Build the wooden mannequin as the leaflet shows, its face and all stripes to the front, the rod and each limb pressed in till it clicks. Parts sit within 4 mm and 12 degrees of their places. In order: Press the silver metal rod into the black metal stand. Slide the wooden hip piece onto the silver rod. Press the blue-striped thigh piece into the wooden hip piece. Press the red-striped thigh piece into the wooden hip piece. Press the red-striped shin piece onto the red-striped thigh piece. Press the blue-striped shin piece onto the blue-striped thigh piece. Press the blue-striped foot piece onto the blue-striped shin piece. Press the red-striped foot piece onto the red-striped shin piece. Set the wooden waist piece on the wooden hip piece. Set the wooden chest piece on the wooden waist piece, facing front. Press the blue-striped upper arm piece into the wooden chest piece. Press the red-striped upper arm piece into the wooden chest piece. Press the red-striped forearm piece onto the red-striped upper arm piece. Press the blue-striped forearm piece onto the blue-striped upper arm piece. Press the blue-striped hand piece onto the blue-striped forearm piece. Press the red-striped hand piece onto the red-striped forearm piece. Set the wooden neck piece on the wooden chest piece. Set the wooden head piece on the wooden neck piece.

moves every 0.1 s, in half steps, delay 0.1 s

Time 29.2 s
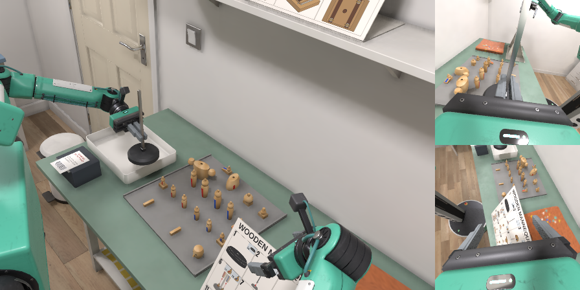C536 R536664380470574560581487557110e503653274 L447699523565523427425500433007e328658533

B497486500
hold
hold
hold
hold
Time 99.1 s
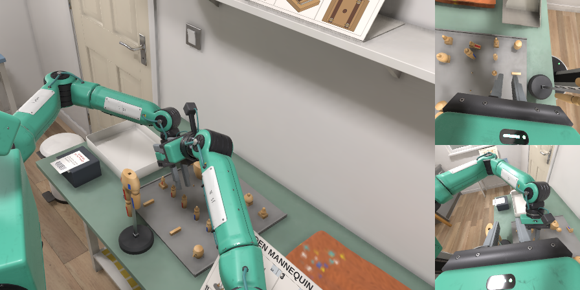C536 R470661467440546565574501567036e517660342 L486714484527586456417497445020e380662538

R537544504504500505500 L599494504521492512500
R530550508504500505500 L599498504521492512500
R519550511504500503500 L597504505523492511500
R506546517504500503500 L590512504520494510500
R495534518 L572522503518494509500
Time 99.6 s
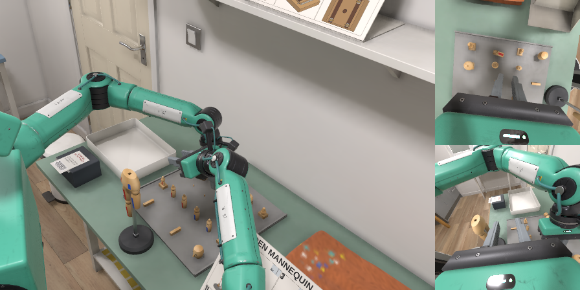C536 R478673470439542567574501567036e517671342 L512714486518595475421499439020e411657530

R488520517 L552530502514494507500
R486510513 L527536501511496504500e541502474
R488504508e497502508 L509534500507498501500
R493500503e498500505 L501520502
Re499498503 L499506498
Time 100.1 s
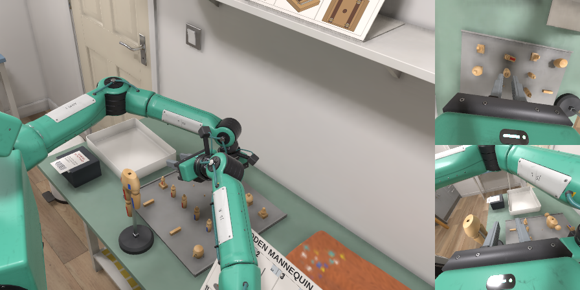C536 R476678474438541567574501567036e515675346 L522722487514598484423501436020e425656522

hold
R498498496
L498498496501500502500
hold
hold
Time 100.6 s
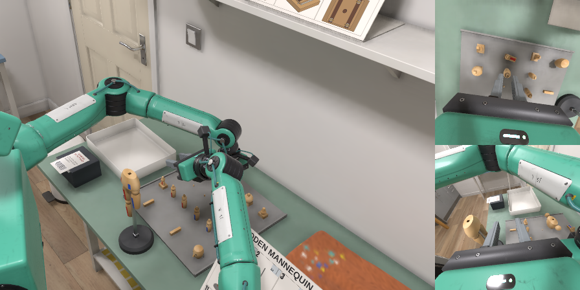C536 R476678474438542567574501567036e515675346 L522722487513598485423500436020e425657521

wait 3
L499512498
L496526497
L496536497499500498500
L497536499
L499530498
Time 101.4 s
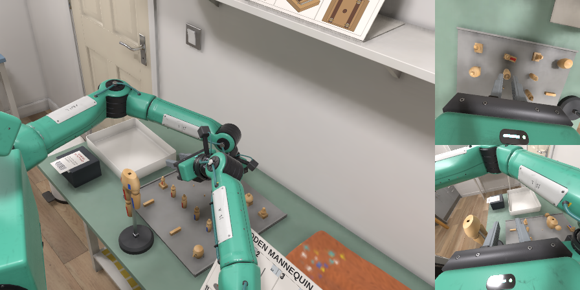C536 R476678474438542567574501567036e515675346 L522728487514598484423501436020e426660522

L498520496
L498510496
hold
L499498498
L499496498500500500480
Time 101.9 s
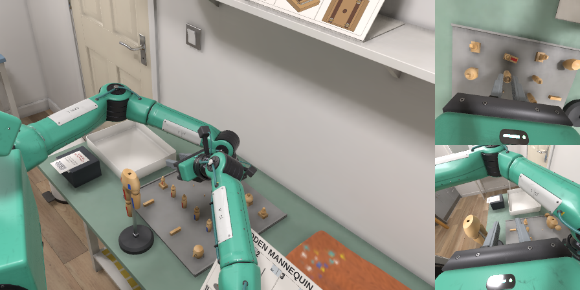C536 R476678474438542567574501567036e515675346 L522733487514598484423501436020e426662521

hold
hold
hold
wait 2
L499480498
L497460499
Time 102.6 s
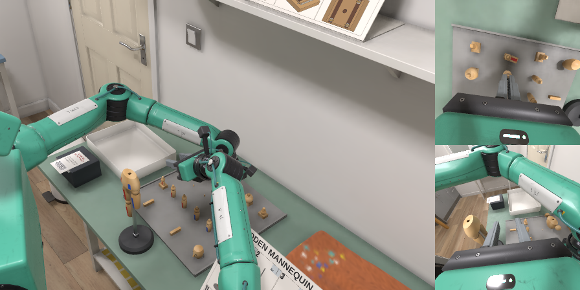C536 R476678474438542567574501567036e515675346 L522731487514598484423501436004e426661521

L490446502502500499500
L476444511
L456442525
L439440535
L426440539498498501500
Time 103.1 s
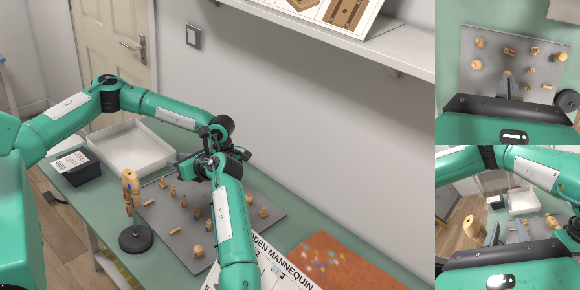C536 R476678474438542567574501567036e515675346 L516719491515598485423502436004e420656525

L419440538
L413440532
L412440524501498502500
L416436513
L418432499
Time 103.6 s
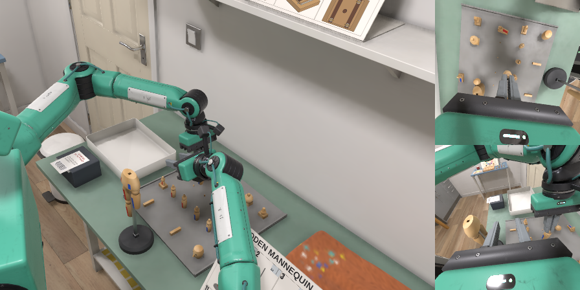C536 R476678474438542567574501567036e515675346 L492702500515598485425501434004e394650535

L424430480e441474510
L434428463498498501500
L449426442
L460428430
L473436429
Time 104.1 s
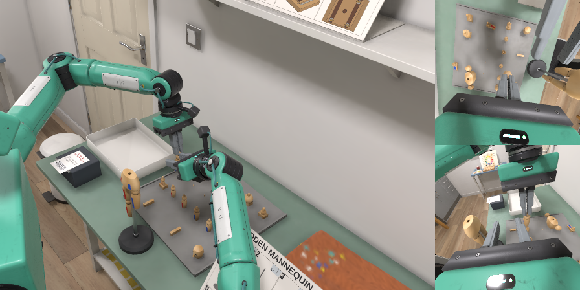C536 R476678474438542567574501567036e515675346 L476683490515598484425501434004e384644536

L480446434
L485460445500498500500
L490470460
L494482478
hold
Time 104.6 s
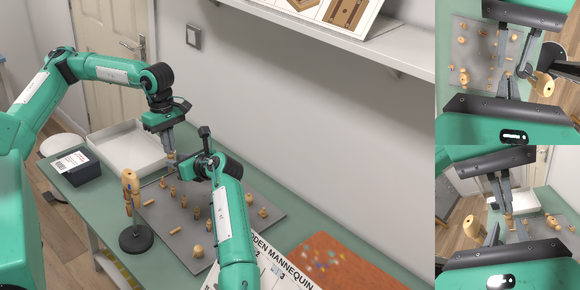C536 R476678474438542567574501567036e515675346 L473674478515598485426501433004e387639535

L500498496
hold
hold
hold
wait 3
R492504506503500501500
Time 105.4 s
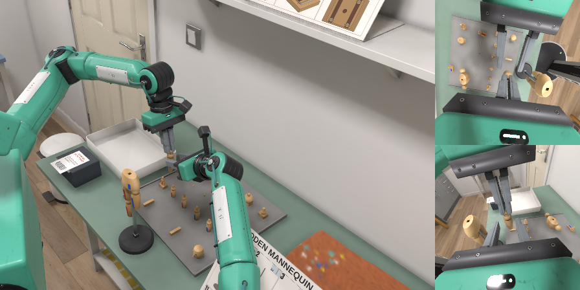C536 R476678474438542567574501567036e515675346 L473674478515598484426501433004e388639535

R484510517
R476514524503500501500
R475514523
R479512517
R485506511 L498498496
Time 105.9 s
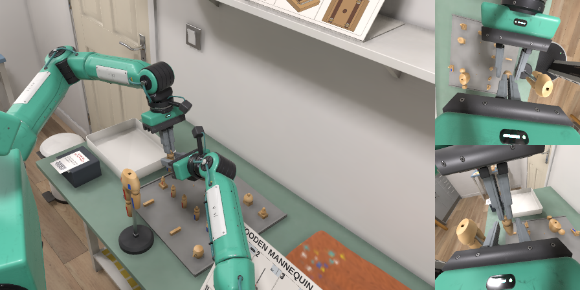C536 R471681479438540567574500568036e514677351 L473674478515598484426501433004e388639535

R492502506
hold
hold
R500498496500500500464
hold
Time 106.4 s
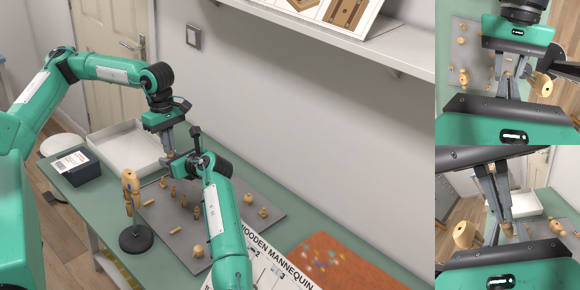C536 R470682480438540568574500567030e513677352 L473674478515598484426501433004e388639535

hold
hold
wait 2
L498498496500500500516
hold
hold
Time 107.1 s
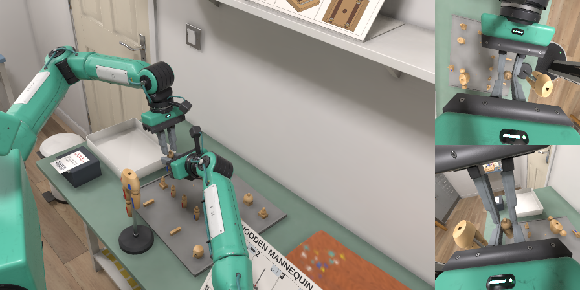C536 R470682480438540568574500567021e513677352 L473674478515598484426501433020e388639535

hold
L499498498
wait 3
R497514495 L496480500
R496528491 L494464501500502500500
R493528477 L491460500496506500500
R490520460 L489466494488512499500
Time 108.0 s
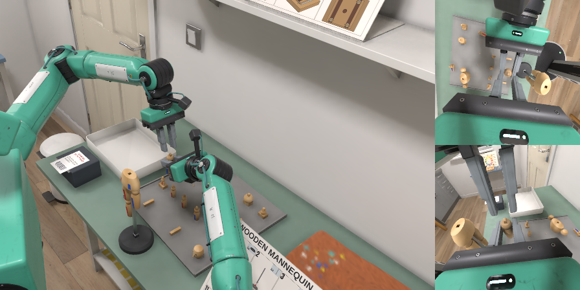C536 R470685480438540568574501567021e513679351 L473671478515598484426501433020e387638534

R487514444 L478474486481520498500
R482512433 L467482478477526498500e472512507
R482518433498500501500 L463492473474528497500
R481528436 L461500470473528495500
R482542442498498501500 L461506470471526494500
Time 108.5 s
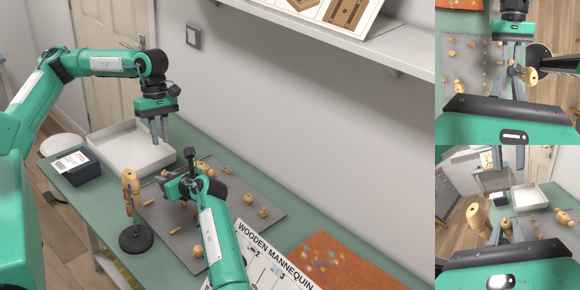C536 R467690466439540568574501567021e515682338 L467665475513593466415493449020e381641536

R482548449 L463508469470526492480
R484554457497498499500 L465508468471526489500
R484558461e495524465 L465510468473524489500
R482562466498500501500e493526470 L465512468473524489500
R480562472 L467512467470524488500
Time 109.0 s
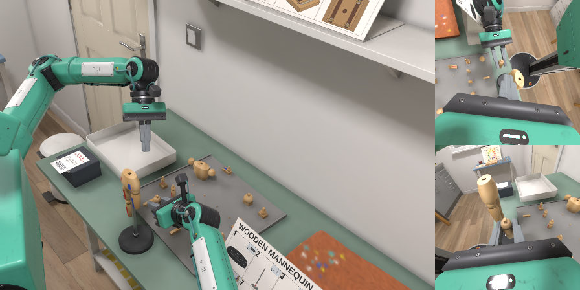C536 R462703454438541567574502568021e515689326 L457668467509580441404490473000e372649538

R476562482 L471514467471522485500
R473556490 L477516469473520484500
R469542504 L483518473476516487500
R470526516498500501500 L489518476480512490500
R476512520 L494520478488508493500
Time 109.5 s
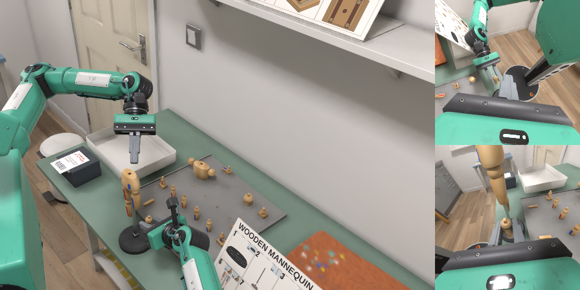C536 R455719451438541566574502568021e512697325 L450673459504561421400499494000e363657538

R482502517 L498522481
R488498508 L499514485
hold
hold
hold
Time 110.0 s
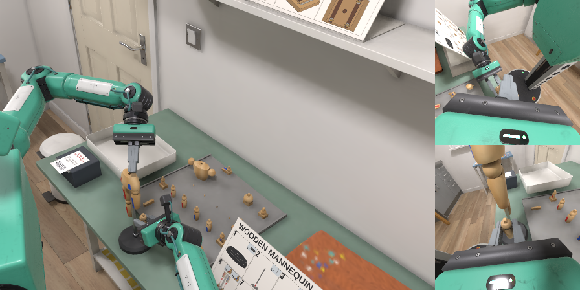C536 R452720455438542566574503568021e512697328 L450677456504557418400501497000e364658538

hold
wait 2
R487500510497500495500 L499504498
R478502524493500490500 L501510497499500503500
R476500529493502490500 L500512500
R480500523494502492500 L500510500
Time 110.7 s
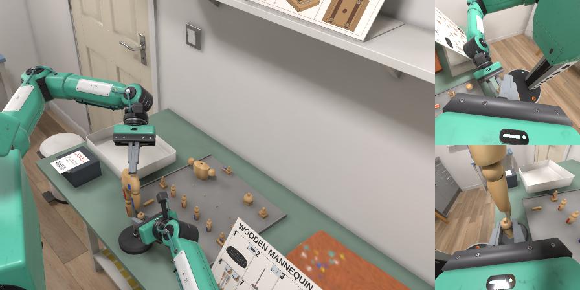C536 R450720457439545565574502568021e513694333 L450678457503557418400501496000e364659538

R487500510
hold
hold
hold
hold
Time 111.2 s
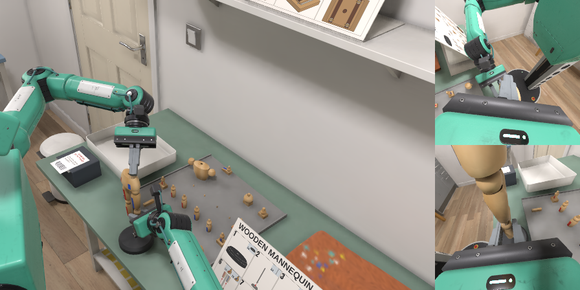C536 R447721461441549564574502567021e513690338 L451679457503557418400500496000e364659538

hold
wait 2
R498494496502498499500 L498500496
R498492496
R500490496 L498500496
R503488496 L500502496
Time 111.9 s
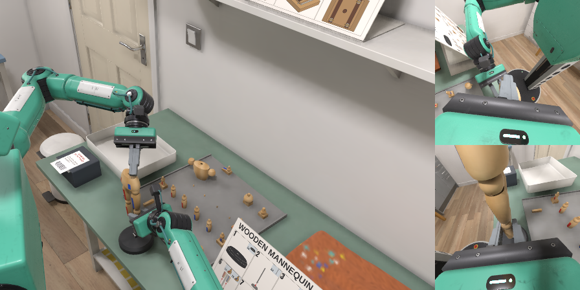C536 R447720460441549564574501568021e513690338 L451679457503557418400500496000e364659538

R501488497 L500506496
R499490498 L498506496
L497504499
hold
hold
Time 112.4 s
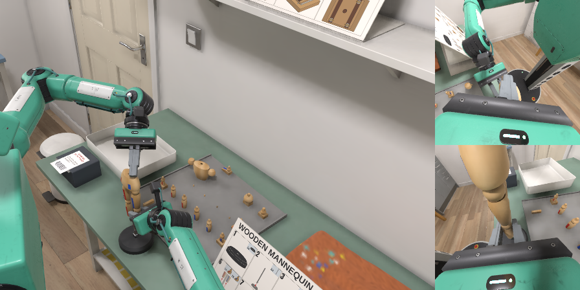C536 R447718460441549564574501568021e513689338 L450680457503557418400500496000e364659538

L500504496502500499500
hold
hold
R498494496
R498490496 L498506496
R501488497 L498508496
